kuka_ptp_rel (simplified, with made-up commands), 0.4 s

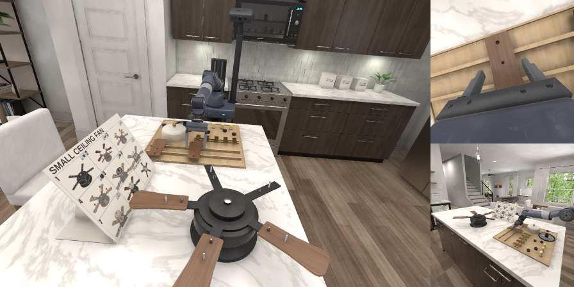R joints 4 76 21 5 54 -9, 846 -44 58, 49 3 -87, 5 -100 -1, 84. Torso joints 560. Base. Camera 1841 93 614, -88 -3 -47, -7 99 7

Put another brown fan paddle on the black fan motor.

PTP_REL {A1 0.13, A2 2.11, A3 -3.26, A4 0.01, A5 1.17, A6 -0.04}
